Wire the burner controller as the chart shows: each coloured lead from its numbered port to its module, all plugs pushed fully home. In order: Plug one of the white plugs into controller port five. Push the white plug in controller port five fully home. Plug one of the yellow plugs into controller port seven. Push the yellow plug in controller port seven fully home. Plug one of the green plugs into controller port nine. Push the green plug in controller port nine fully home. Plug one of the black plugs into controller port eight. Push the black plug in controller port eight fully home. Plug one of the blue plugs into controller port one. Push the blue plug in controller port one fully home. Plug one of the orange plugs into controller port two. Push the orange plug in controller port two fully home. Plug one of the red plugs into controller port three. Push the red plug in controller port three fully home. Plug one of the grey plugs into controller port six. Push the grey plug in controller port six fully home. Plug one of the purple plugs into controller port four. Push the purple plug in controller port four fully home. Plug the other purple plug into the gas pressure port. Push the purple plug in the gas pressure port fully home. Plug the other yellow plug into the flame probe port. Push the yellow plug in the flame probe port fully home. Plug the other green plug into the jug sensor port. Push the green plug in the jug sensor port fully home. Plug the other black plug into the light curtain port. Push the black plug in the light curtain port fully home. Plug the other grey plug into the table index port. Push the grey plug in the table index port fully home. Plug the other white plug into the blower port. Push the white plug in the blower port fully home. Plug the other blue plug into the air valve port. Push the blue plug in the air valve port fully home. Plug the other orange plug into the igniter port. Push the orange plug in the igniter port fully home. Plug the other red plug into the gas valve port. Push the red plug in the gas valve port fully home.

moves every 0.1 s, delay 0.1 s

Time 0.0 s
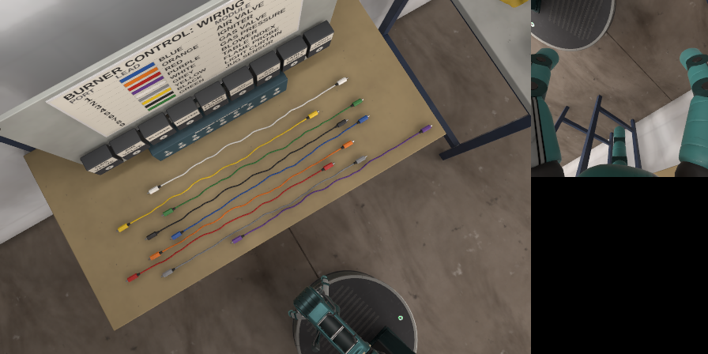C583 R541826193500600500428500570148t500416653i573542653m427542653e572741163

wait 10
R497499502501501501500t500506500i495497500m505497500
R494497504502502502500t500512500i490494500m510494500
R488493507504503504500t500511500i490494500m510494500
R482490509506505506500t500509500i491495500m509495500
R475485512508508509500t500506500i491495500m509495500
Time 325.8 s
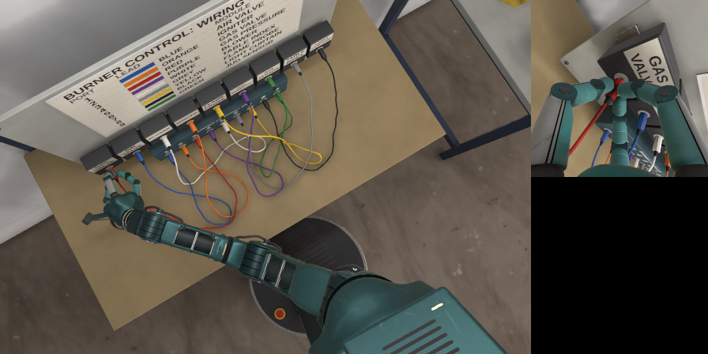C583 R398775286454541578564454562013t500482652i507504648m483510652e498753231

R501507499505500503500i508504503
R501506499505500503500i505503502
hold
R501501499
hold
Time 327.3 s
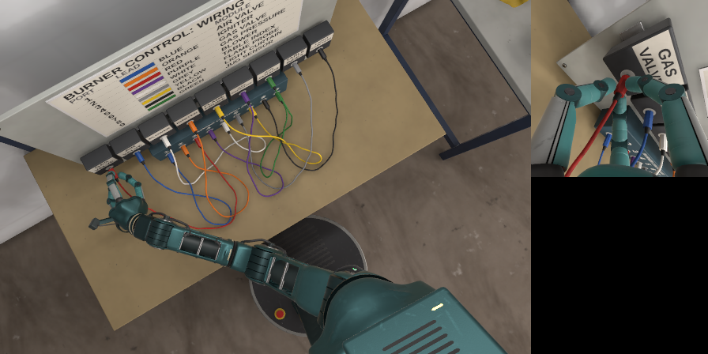C583 R398778285452533581566453558014t500486653i515509653m487508653e501755229

Rt500507495i487493494m513492493
Rt500512492i481489489m520489488
Rt500516490i478488486m522488485
Rt500515491
Ri478487486
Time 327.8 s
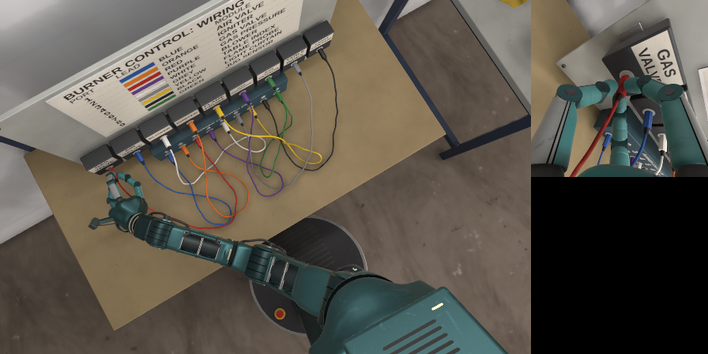C583 R398778285452532581566453558009t500489651i513508652m490506652e501755229

Rt500518490i474485482m525486482
R499501501499501499500t500520488i471484479m527484479
R498500502498501499500
R497500504498501499500
R496501507
R495501509
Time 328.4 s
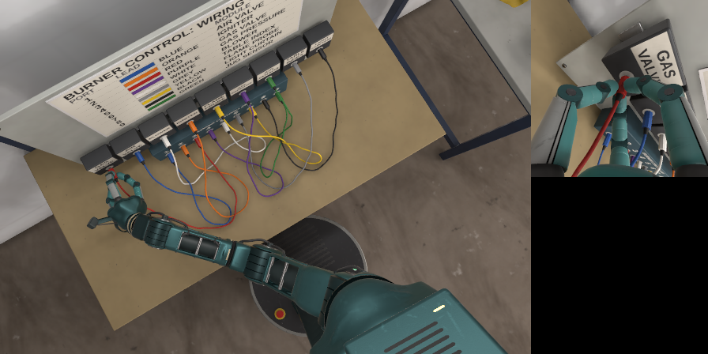C583 R398778285453534581567453558008t500489651i513508651m490506651e499754230

R494502510
R494502512
R493502513
hold
R496501508
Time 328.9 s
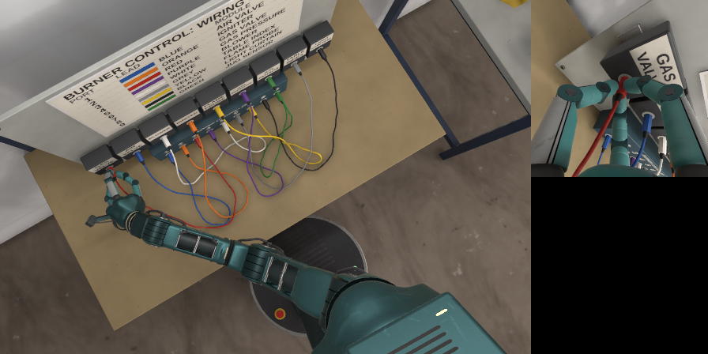C583 R397778286453534581566453558008t500490651i513508651m490506651e498753231

R499501503
R502502498
R502502498
hold
R502501499
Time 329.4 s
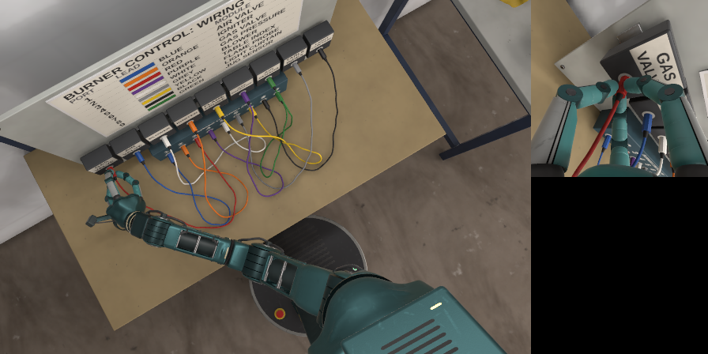C583 R397778286453534581567453558008t500489651i513508651m490506651e499754230

hold
Rt500515491i478487485m521488485
R501501498t500505497i492495496m508496496
R502501498t500499500i501500500m499500500
R502501497t500499500
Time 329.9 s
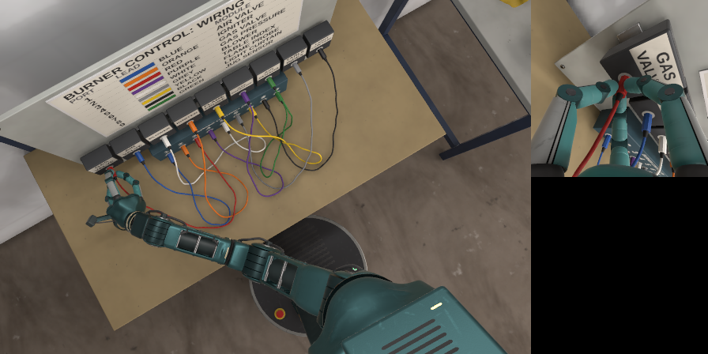C583 R397778286453534581567453558009t500489651i514508652m490506651e499754230

R502501497t500499500i501501500m499501500
R502500496t500498499i501500499m499501499
R502500496t500496500i502501499m497502499
R502500497
Rm498501500
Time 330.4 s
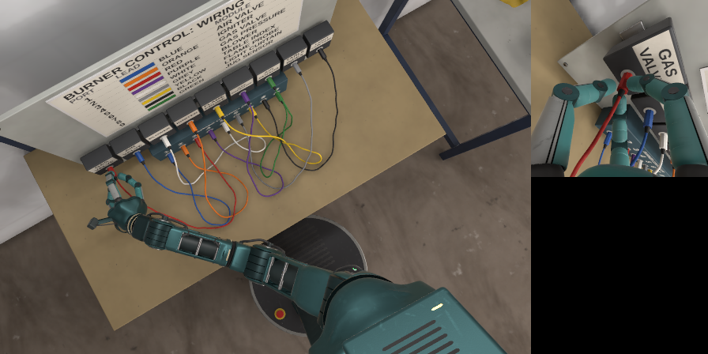C583 R398778284453535581566453558016t500486651i517510652m487507651e500755229

Rt500497501m497502501
Rt500497501i500500501
R500498499t500497501
R503491494m498501501
R507484488t500498500
R514480477501500500500t500499500
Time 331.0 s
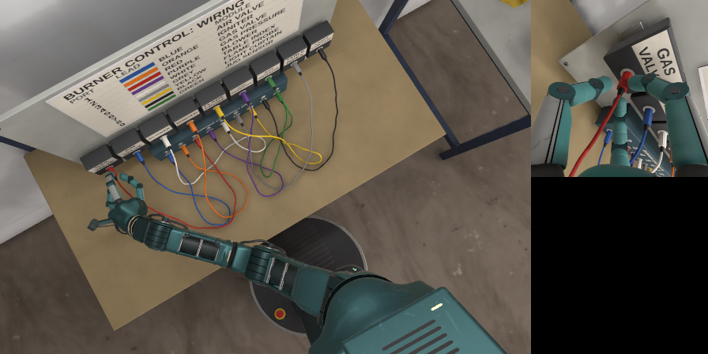C583 R399777283453535581566453558023t500480652i518510652m483510652e501755229

R521481468
R529484462502500499500
R531486463502501499500
R521487474
R508485488500501500500
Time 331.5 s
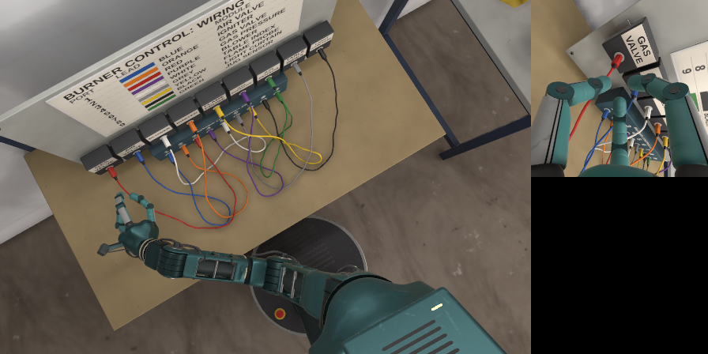C583 R410768267453533582566451558024t500479652i518510652m482510652e511760222

R499481496499501501500
R496479497499500501500
R496479496
R497481496499500500500
R499488497499500500500
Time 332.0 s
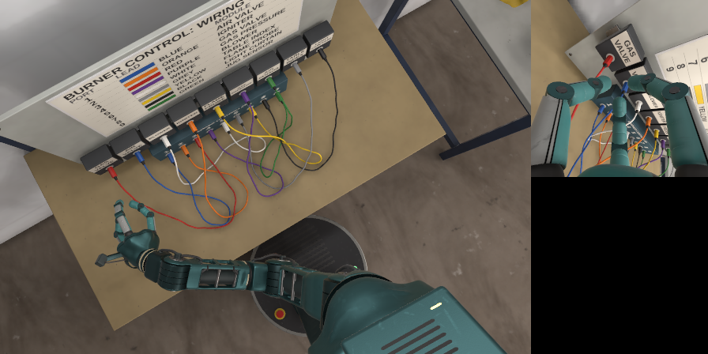C583 R411759263453534582566452558024t500479652i518510652m482510652e510759221

R500495499
hold
hold
hold
R500500500
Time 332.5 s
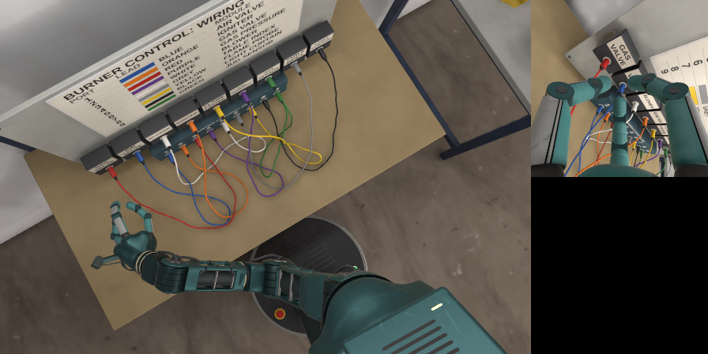C583 R411756263453535581566453558024t500479652i518510652m482510652e508759221

hold
hold
hold
hold
hold
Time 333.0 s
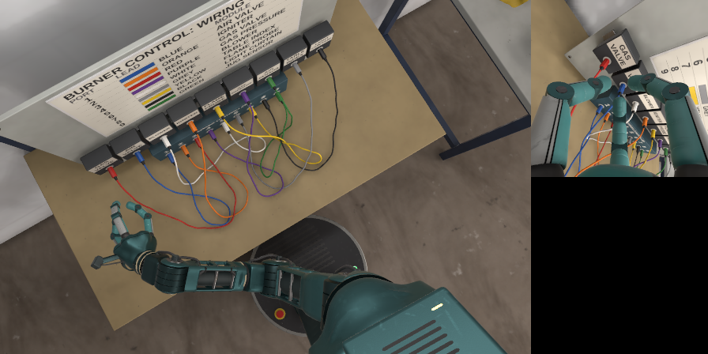C583 R411756263453534581566453558024t500479652i518510652m482510652e508759221

hold
hold
hold
hold
hold
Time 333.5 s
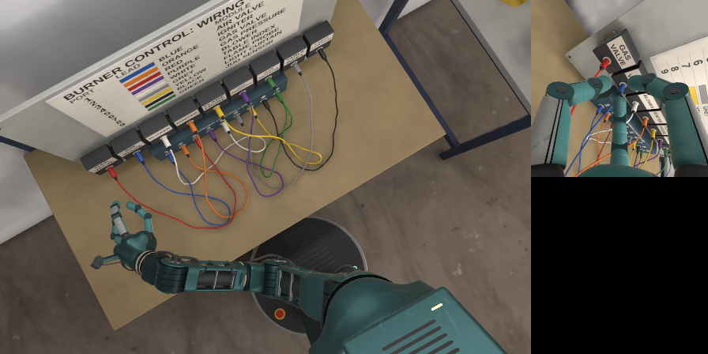C583 R411756263453535581566453558024t500479652i518510652m482510652e508759221

done
